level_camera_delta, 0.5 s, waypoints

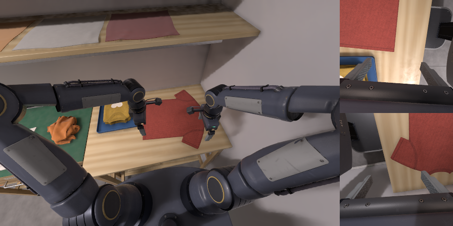R 166 549 304, 0 100 0, -11 0 99, 110. L -132 549 330, 0 100 0, 12 0 -99, 110. Base. Head -9 54. Camera 1571, 0 81 58, 100 0 0

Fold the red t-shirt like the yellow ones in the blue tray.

R500625500 L498625502 B500500500 E499499
